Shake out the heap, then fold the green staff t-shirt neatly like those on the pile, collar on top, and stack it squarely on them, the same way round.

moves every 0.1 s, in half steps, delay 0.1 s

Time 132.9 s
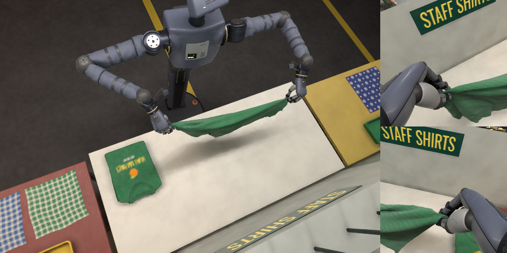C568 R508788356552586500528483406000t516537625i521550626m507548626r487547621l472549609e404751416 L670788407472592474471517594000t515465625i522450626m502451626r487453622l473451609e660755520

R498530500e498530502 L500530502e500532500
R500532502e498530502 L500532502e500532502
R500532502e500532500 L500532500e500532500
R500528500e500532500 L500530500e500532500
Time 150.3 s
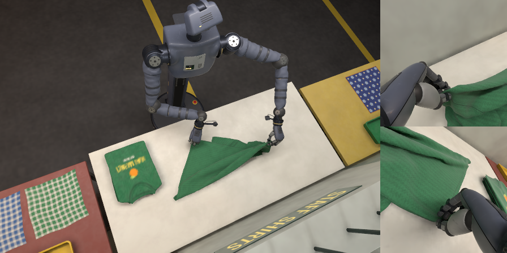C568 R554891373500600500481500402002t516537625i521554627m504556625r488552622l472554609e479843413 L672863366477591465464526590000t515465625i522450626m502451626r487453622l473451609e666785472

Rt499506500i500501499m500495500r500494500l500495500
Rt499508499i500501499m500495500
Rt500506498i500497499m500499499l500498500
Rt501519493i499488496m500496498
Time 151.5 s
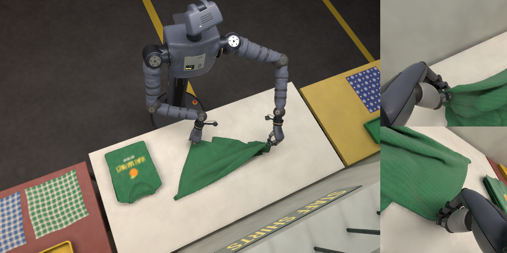C568 R554891373500600500481500402000t516539625i522551626m503552625r488546622l472549609e479843413 L672863366477591465464526590000t515465625i522450626m502451626r487453622l473451609e666785472

hold
hold
hold
Rt504538480
hold
R498510502
hold
R498508502
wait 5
R498510502
hold
hold
hold
R498496500
R498484500
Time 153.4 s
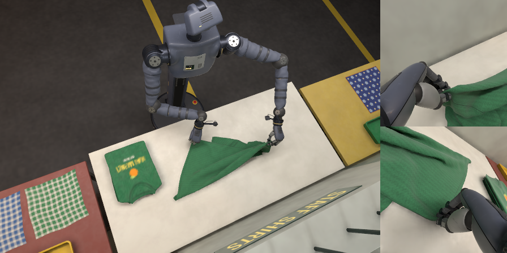C568 R554890373499600501482501402000t516540625i522552626m504550624r488546622l472549609e478843413 L673863366477591465464526590000t515465625i522450626m502451626r487453622l473451609e666785472

R500476498
R502472498
R500470500
R500472500
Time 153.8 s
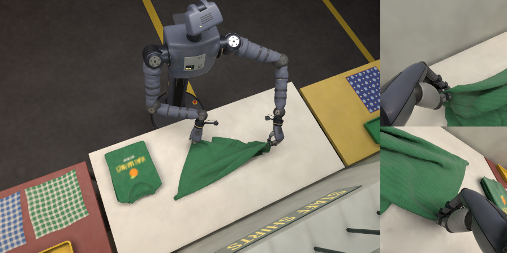C568 R554885373499600501482501402000t516540625i522552626m504550624r488546622l472549609e479842412 L672863366477591465464526590000t515465625i522450626m502451626r487453622l473451609e666785472

R500472498
R501474496
R502484498
hold
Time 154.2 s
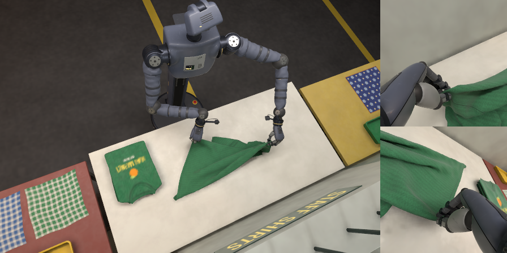C568 R554880373499600501482501402000t516540625i522552626m504550624r488546622l472549609e479842410 L673863366477591465464526590000t515465625i522450626m502451626r487453622l473451609e666785472

hold
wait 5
Le499510506
hold
Le499514506
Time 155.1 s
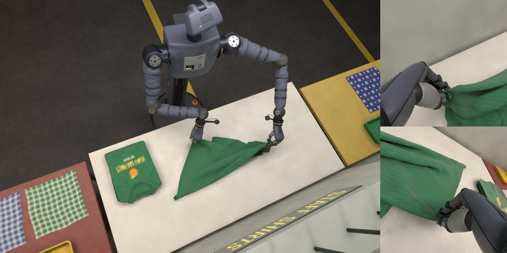C568 R554880373499600501482501402000t516540625i522552626m504550624r488546622l472549609e479842410 L672863366477591465464526590000t515465625i522450626m502451626r487453622l473451609e666786473

Le497518510
Le497520508
Le495520511
Le495524511
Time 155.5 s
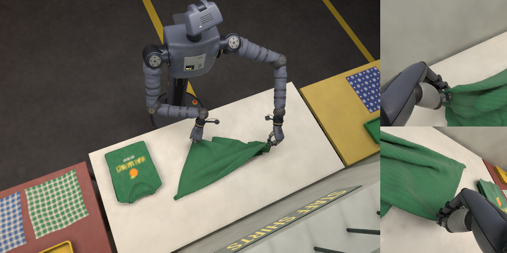C568 R554880373499600501482501402000t516540625i522552626m504550624r488546622l472549609e479842410 L673863366477591465464526590000t515465625i522450626m502451626r487453622l473451609e666790475

L498500500e494526513
Le493528511
Le491528511
Le491530509
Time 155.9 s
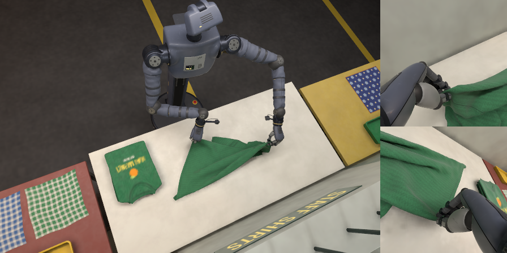C568 R554880373499600501482501402000t516540625i522552626m504550624r488546622l472549609e479842410 L672863366477591465464526590000t515465625i522450626m502451626r487453622l473451609e664796478

Le489530510
Le487532510
Le485534510
Le483538508
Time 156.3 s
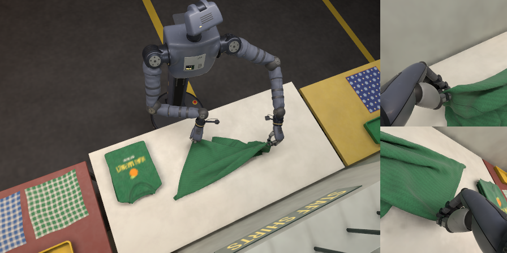C568 R554880373499600501482501402000t516540625i522552626m504550624r488546622l472549609e479842410 L672863366477591465464526590000t515465625i522450626m502451626r487453622l473451609e661804480

Le480540505
Le480540503
Le478542501
Le474544500
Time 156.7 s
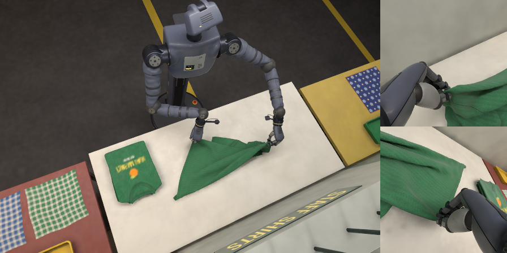C568 R554880373499600501482501402000t516540625i522552626m504550624r488546622l472549609e479842410 L672863366477591465464526590000t515465625i522450626m502451626r487453622l473451609e657813481

Le469546496
Le467546493
R497490496498498498500 L498492502e471538496
R495462480495494497500 L499466506498500498500e491512509
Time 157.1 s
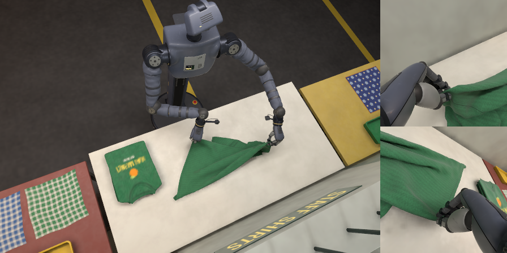C568 R554880373500600501482501402000t516540625i522552626m504550624r488546622l472549609e479842410 L672863366477591465464526590000t515465625i522450626m502451626r487453622l473451609e650822480

R493438467493490493500 L499444510
R491428463493486493500e475476463 L500434514498500498500
R491428465493486493500e475474463 L498434514496498499500
R493428465493488493500e479476467 L498434512
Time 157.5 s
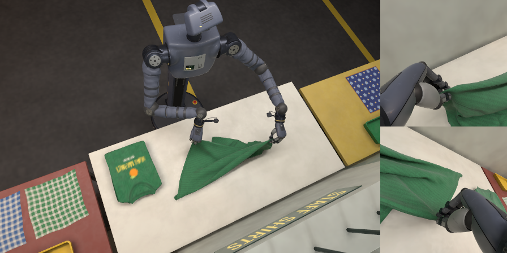C568 R553867365504600496490496401000t516540625i522552626m504550624r488546622l472549609e474837403 L672851368479590463464528589000t515465625i522450626m502451626r487453622l473451609e653818485

R493428465493488493500 L498436514496500499500
R493426465491486493500 L500434514
R491426467491486493500 L500434514496500501500
R492426471493486491500 L498436514496500499500
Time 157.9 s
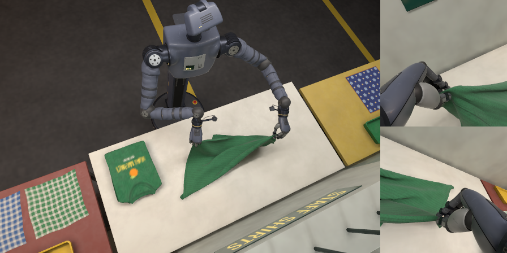C568 R551850357510599490500490400000t516540625i522552626m504550624r488546622l472549609e470832397 L672836371480589460464531588000t515465625i522450626m502451626r487453622l473451609e657813489

R492426471493488491500e482470472 L498436512
R494426471493488493500 L500434512498500498500
R494426473493486493500 L500434512496500499500
R494426475491488491500 L500436514494500499500
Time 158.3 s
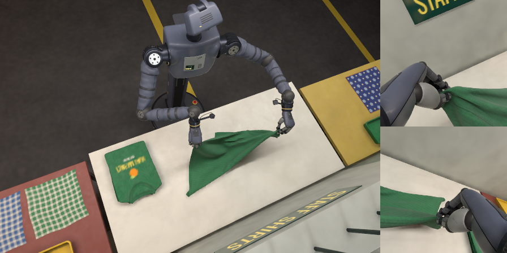C568 R550832350518597486510484402000t516540625i522552626m504550624r488546622l472549609e466826391 L672820374481588457464534587000t515465625i522450626m502451626r487453622l473451609e660807492

R493426477491488491500 L500436514
R493424477491488491500 L498436514496500499500
R493424477489488491500e486466476 L498434514494500499500
R493424477489490491500 L500436514494500499500
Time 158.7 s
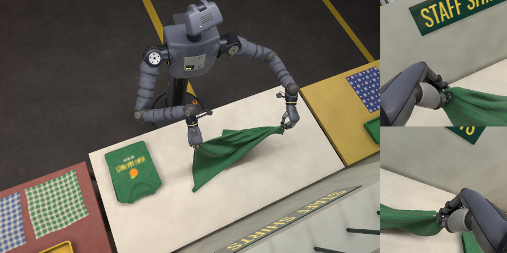C568 R549815345526595480518475405000t516541625i522552626m504550624r488546622l472549609e463819386 L672806377482587454464538585000t515465625i522450626m502451626r487453622l473451609e662801495

R495424477491490491500 L500434514495500497500
R495424478491488491500 L500436514495500497500
R493422481491488491500 L500434512494500499500
R493422481491488491500 L500434512494500499500
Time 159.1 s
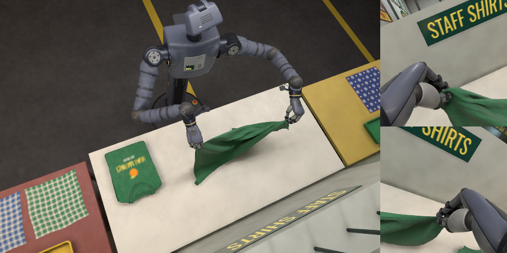C568 R548798340534591476524467409000t515541625i522552626m504550624r488546622l472549609e462813382 L672792380484585450465542584000t515465625i522450626m502451626r487453622l473451609e663796496

R493422481491488491500 L500434514495500497500
R493422481491490491500 L500436514496500499500
R494422483489490491500e494464485 L500434514494500499500
R494422485489488491500 L500436514496500499500
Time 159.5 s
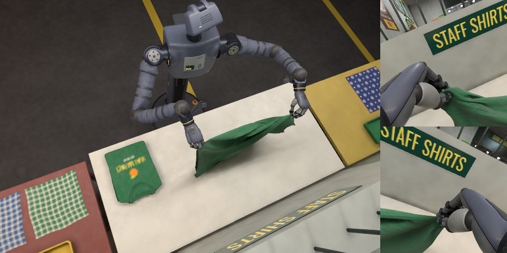C568 R547783336540587473529460413000t515541625i522552626m504550624r488546622l472549609e462805378 L673779383485584447465546582000t515464625i522450626m502451626r487453622l473451609e665791497

R494420485490488489500 L500436514495500497500
R496422486490488489500 L500436512494500497500
R496430488491490491500 L502444512
R497460494 L501468508498500500500
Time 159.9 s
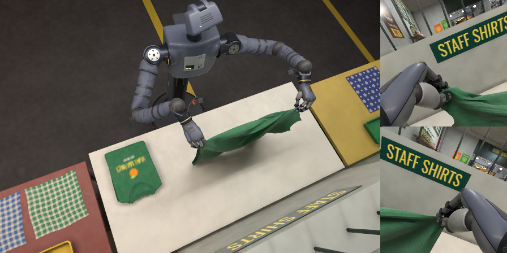C568 R546764332550581470534450420000t515541625i522551626m504550624r488546622l472549609e462798375 L673764386487582444466550580000t515464625i522450626m502451626r487453622l473451609e666783497

hold
R500500500
hold
hold
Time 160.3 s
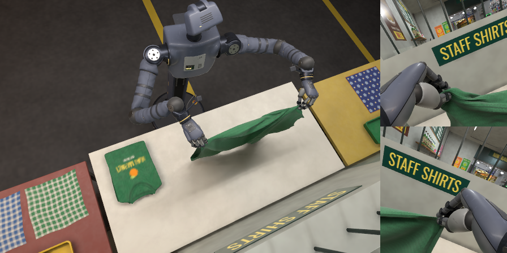C568 R546762332550581470534450420000t515541625i522551626m504550624r488546622l472549609e462797375 L673762386487581444466550580000t515464625i522450626m502451626r487453622l473451609e666783497

hold
hold
L498498500
hold
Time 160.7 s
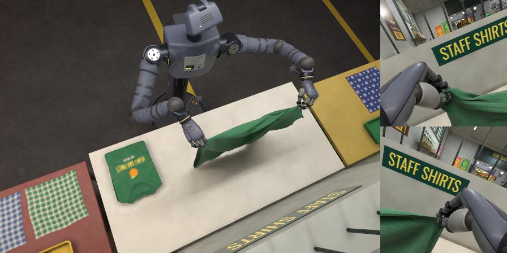C568 R546762332550581470534450420000t515541625i522551626m504550624r488546622l472549609e462798375 L673762386487581444466550580000t515464625i522450626m502451626r487453622l473451609e666783497

hold
hold
R500496500 L500496502
R500488500e498486498 L500488502e500488502
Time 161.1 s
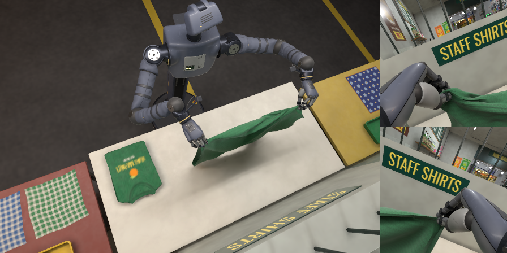C568 R546762332550581470534450420000t515541625i522551626m504550624r488546622l472549609e462797375 L673762386487581443466550580000t515464625i522450626m502451626r487453622l473451609e667782497

R498474500e498472500 L500474500e500474502
R498460500e500460500 L498460500e500460500
R498450502e502454498 L498450502e500450502
R498450502e504452497 L498448502e501446504
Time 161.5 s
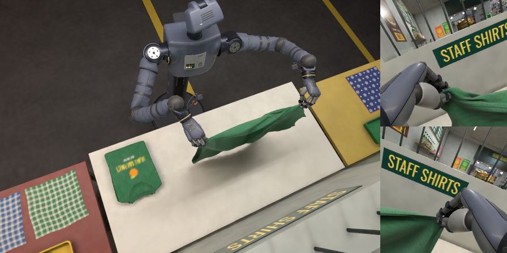C568 R546755332550581470534450420000t515541625i522551626m504550624r488546622l472549609e462789375 L673755386487581444466550580000t515464625i522450626m502451626r487453622l473451609e667774498

R500452502e502454498 L500450500e500450502
R500460500e500458500 L500460500e500462500
R500460500e500460500 L500460500e500462500
R498458500e500460500 L500460500e500460500
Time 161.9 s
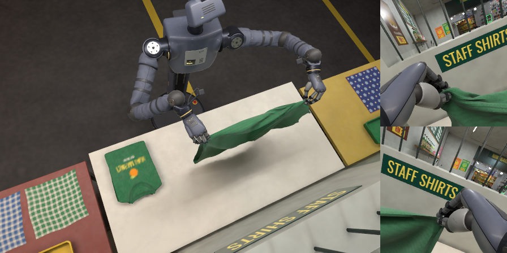C568 R546744332550581470534450420000t515541625i522551626m504550624r488546622l472549609e462780374 L673744386487582444466550580000t515464625i522450626m502451626r487453622l473451609e667764498

R498460500e500460500 L500458500e500462500
R498462500e500462500 L498462500e500462500
R500462500e500462500 L498462500e500462500
R500462502e500462500 L500462500e500464500
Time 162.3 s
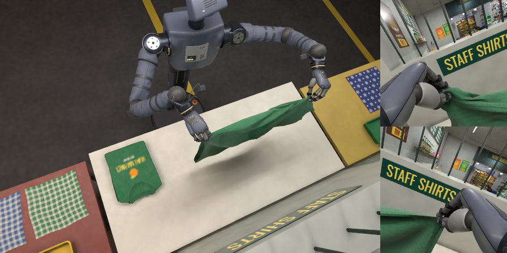C568 R546736332550581470534450420000t515541625i522551626m504550624r488546622l472549609e462771374 L672737386487581444466550580000t515464625i522450626m502451626r487453622l473451609e667755498

R500464502e500464500 L500464502e500468500
R498474500e496470503 L500472502e498478498
R498486500e495484505 L500486500e497492496
Le498500500
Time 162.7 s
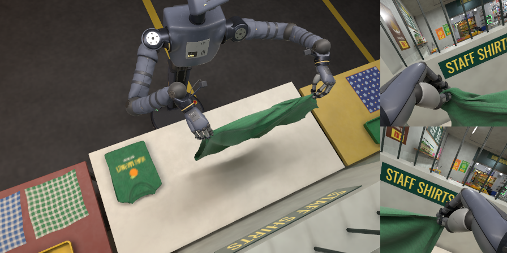C568 R546730332550581470534450420000t515541625i522551626m504550624r488546622l472549609e462765375 L673730386487581443466550580000t515464625i522450626m502451626r487453622l473451609e667750498

hold
hold
hold
hold
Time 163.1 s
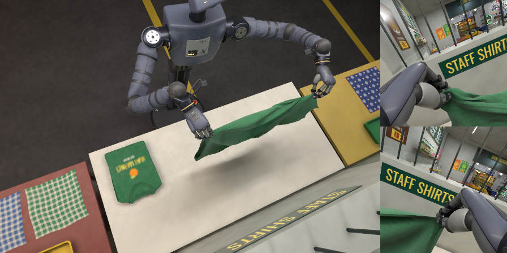C568 R546730332550581470534450420000t515541625i522551626m504550624r488546622l472549609e462765375 L673730386487581443466550580000t515464625i522450626m502451626r487453622l473451609e666750498

hold
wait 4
R496480488492498497500 L507480495491498495500
R493462477483498494500 L513460490483498492500
R493456479487500496500 L513454490487500494500
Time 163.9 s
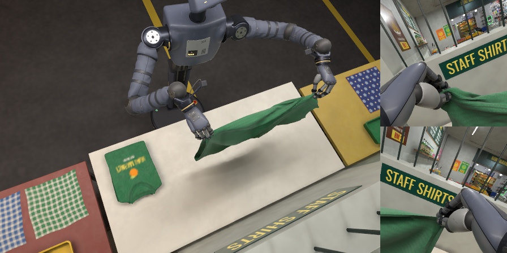C568 R546727330551579467534446423000t515541625i522551626m504550624r488546622l472549609e461764375 L674727385489579440467554577000t515464625i522450626m502451626r487453622l473451609e667749497

R494456485 L509456491e506464497
R496456488 L509456495e506488473
R496458488 L511456494e506514445
R498450484 L510450486e505520423
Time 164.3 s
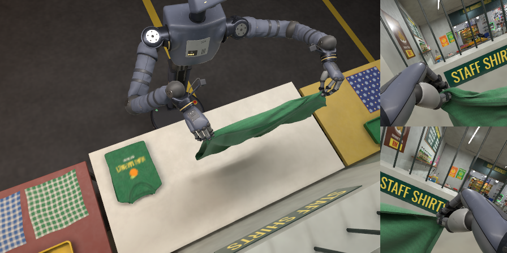C568 R545717326553577464533443425000t515541625i522551626m504550624r488546622l472549609e464758372 L676717383490577437468557575000t515464625i522450626m502451626r487453622l473451609e668746491

R501442478 L512442482e502508417
R507500467 L514498470
R514588456 L517586459
R519642451 L520640453
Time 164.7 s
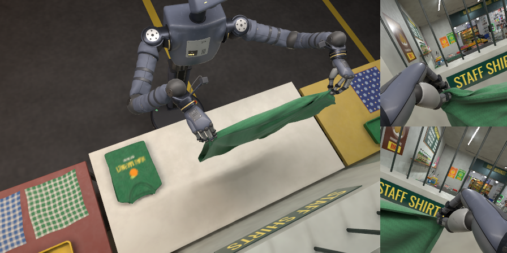C568 R546714320552577464533443425000t515541625i522551626m504550624r488546622l472549609e465758372 L679714377490577437468557575000t515464625i522449626m502451626r487453622l473451609e668751482

R517622461 L519620461
R509562481 L511562480
R497484506 L497482506
R484402532 L483400535e504482473
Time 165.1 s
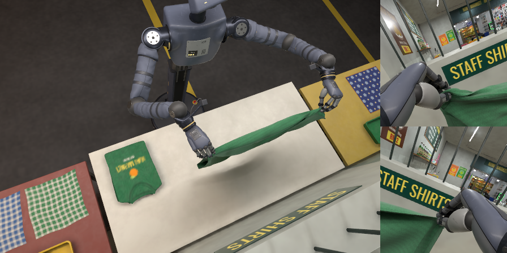C568 R549735313552577464533443425000t515541625i522551626m504550624r488546622l472549609e464767375 L683735370490577437468557575000t515464625i522449626m502451626r487453622l473451609e667755484

R477350550 L477348552e502480429
R475348552 L477348552e499472403
R486408530 L486408528e496476432
R499482504 L496482503e496498472
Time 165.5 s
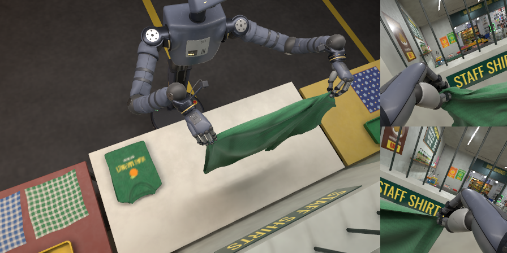C568 R544705323553577463532442425000t515541625i522551626m504550624r488546622l472549609e468749370 L678705381490576436468558575000t515464625i522449626m502451626r487453622l473451609e666750469

R511566476 L511564476e490548499
R518624459 L518624457e475596495
R522650453 L521650451e467606497
R515624460 L517622463e473578506
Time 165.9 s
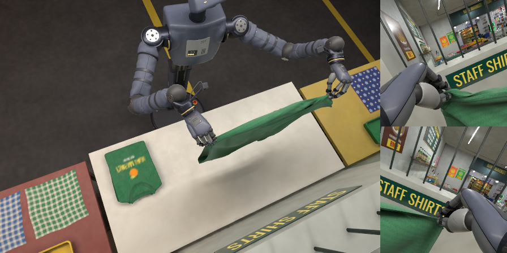C568 R547722317552577464533443425000t515541625i522551626m504550624r488546622l472549609e465764374 L680723374490577437468558575000t515464625i522449626m502451626r487453622l473451609e662767468

R505562481 L508560485
R495480511 L495478511
R485396536 L483396537
R477346552 L477346552
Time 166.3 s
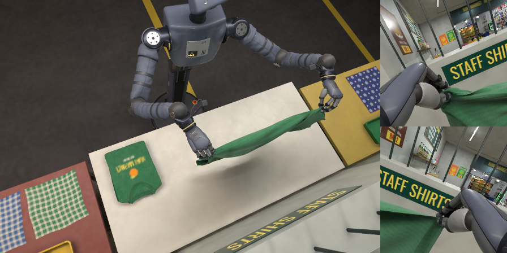C568 R548730314552577464533443425000t515541625i522551626m504550624r488546622l472549609e465763374 L682729372490577437468557575000t515464625i522449626m502451626r487453622l473451609e662766468

R477348550 L479350549
R486412528 L488412530
R498490502 L498488502
R512578472e484552512 L510576470e485560492
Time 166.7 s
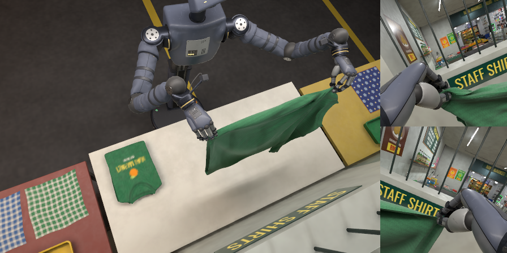C568 R544704323552577464533442425000t515541625i522551626m504550624r488546622l472549609e468750370 L678705381490577437468558575000t515464625i522449626m502451626r487453622l473451609e665753465

R521640451e475592524 L521640451e469606494
R523664446 L524662444e463610507
R517610459 L518610459
R511540476 L511540478
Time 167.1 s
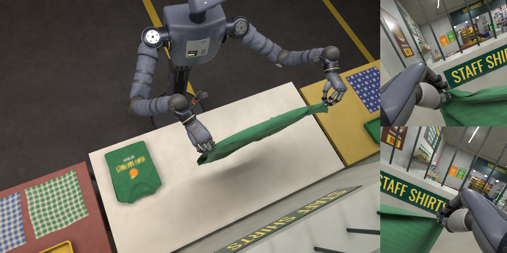C568 R549735312552577464533443425000t515541625i522551626m504550624r488546622l472549609e464767376 L682735369490577437468557575000t515464625i522449626m502451626r487453622l473451609e658773465

R506500485 L508500487
R506496487 L506494487
R504498487 L505498489
hold
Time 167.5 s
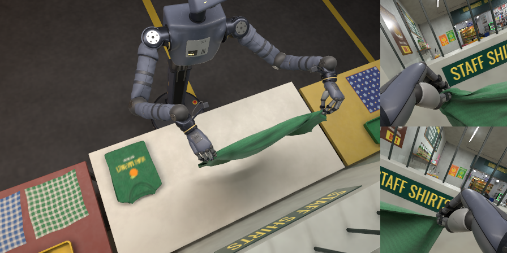C568 R550735310552577464533443425000t515541625i522551626m504550624r488546622l472549609e466767375 L684734367490577437468558575000t515464625i522449626m502451626r487453622l473451609e658772462

L499500496
hold
hold
hold
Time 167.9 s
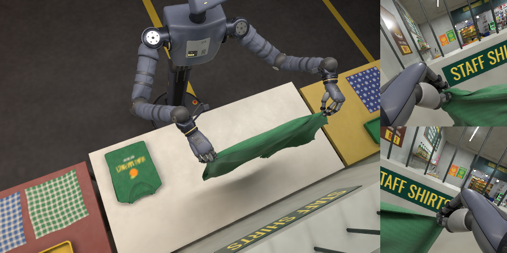C568 R551735309552577464533443425000t515541625i522551626m504550624r488546622l472549609e467767375 L684735366490577437468557575000t515464625i522449626m502451626r487453622l473451609e658771462

R498498502 L500498502
L502500502
R498498500
hold
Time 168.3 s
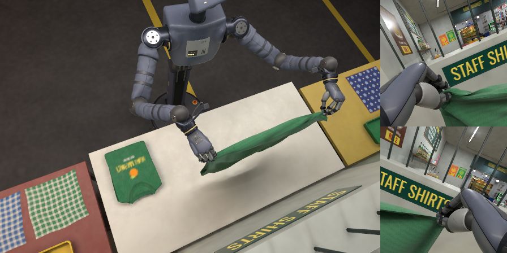C568 R550735309552577464533443425000t515541625i522551626m504550624r488546622l472549609e466767375 L684735366490577437468558575000t515464625i522449626m502451626r487453622l473451609e658771462

L498498502
hold
hold
R500500500
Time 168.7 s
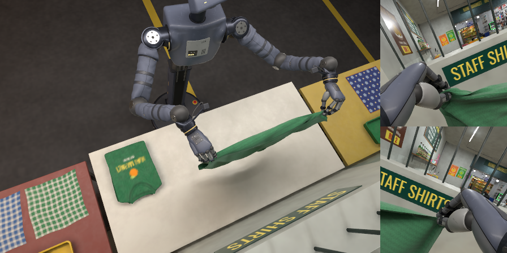C568 R550734309552577464533443425000t515541625i522551626m504550624r488546622l472549609e466767375 L684734367490577437468558575000t515464625i522449626m502451626r487453622l473451609e658771462

hold
hold
hold
hold
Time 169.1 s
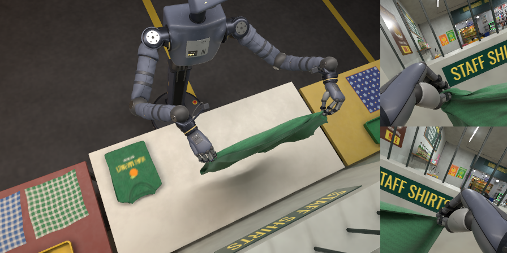C568 R550734309552577464533443425000t515541625i522551626m504550624r488546622l472549609e466767375 L684735367490577437468558575000t515464625i522449626m502451626r487453622l473451609e658771462

hold
hold
hold
hold
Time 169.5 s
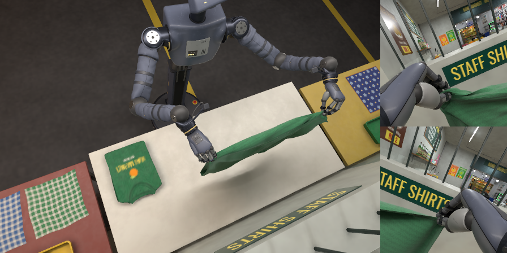C568 R550734309552577464533443425000t515541625i522551626m504550624r488546622l472549609e466767375 L684735367490577437468558575000t515464625i522449626m502451626r487453622l473451609e658771462

hold
hold
R507498481495500497500 L509500481496500499500
R517496459489500495500 L518502459489500495500
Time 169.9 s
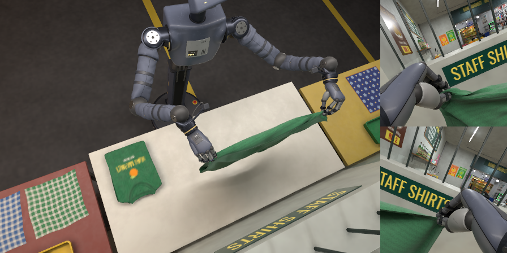C568 R551734309553577464533442425000t515541625i522551626m504550624r488546622l472549609e467767375 L684734366490577437468558575000t515464625i522449626m502451626r487453622l473451609e658771461

R521496449487500496500 L521504449487500494500
R521496447487500494500 L523506448487500494500
R521496451487500494500 L521504451487500496500
R518496453487500494500 L520502455487498496500
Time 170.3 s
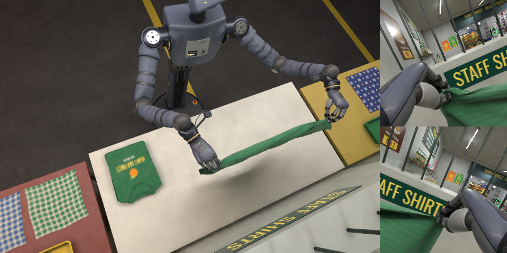C568 R556733295556570456530434432000t515541625i522551626m504550624r488546622l472549609e473765374 L690736353493570429471566569000t515464625i522449626m502451626r487453622l473451609e655771454

R518494455487500494500 L520502455487498494500
R518494453489502493500 L520504453487500494500
R519496451489502493500 L522502453487500494500
R521496449487500494500 L521504451487500496500
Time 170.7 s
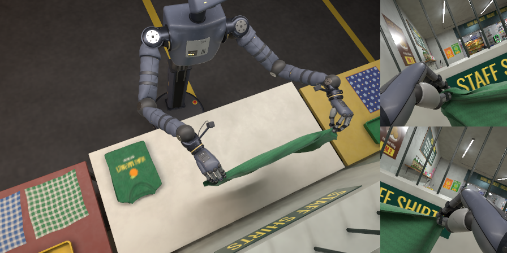C568 R560732286558565451527427437000t515541625i522551626m504550624r488546622l472549609e479763373 L694736344496564424473573563000t515464625i522449626m502451626r487453622l473451609e652769446

R521496451487500494500 L521504451487498496500
R520494453487500494500 L522504453487498494500
R520496453487500494500 L522502455489500493500
R518494455487500494500 L520502455489500493500
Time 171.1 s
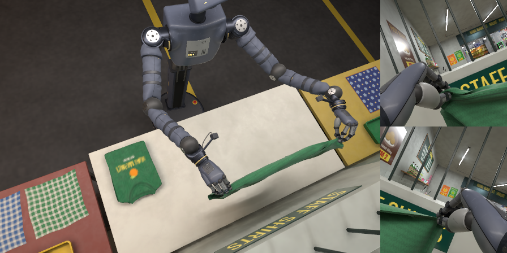C568 R565731273562556445524420445000t515541625i522551626m504550624r488546622l472549609e486756371 L700737331498556417476580555000t516464625i522449626m502451626r487453622l473451609e649764437

R515496462489500495500 L517502461489500495500
R511496466492500497500 L516502468492498497500
R510496470494502497500 L514502472492498497500
R505494481495502497500 L508500483
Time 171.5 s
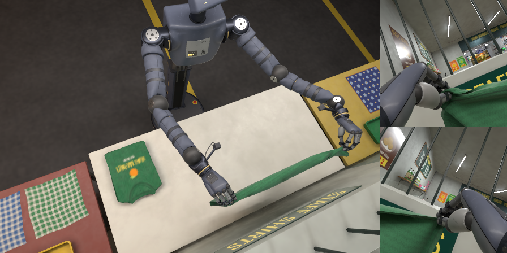C568 R568730266563551442522416450000t515541625i522551626m504550624r488546622l472549609e494747371 L703737323500551414478584550000t516464625i522449626m502451626r487453622l473451609e646755429

R503498494 L501498494498500498500
hold
L498498502
hold
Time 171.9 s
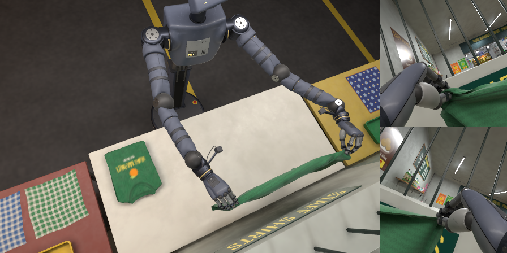C568 R569730264563550441521415451000t515541625i522551626m504550624r488546622l472549609e496746371 L703737322500549413479585548000t516464625i522449626m502451626r487453622l473451609e646753429

R498498500
hold
L500500500
hold
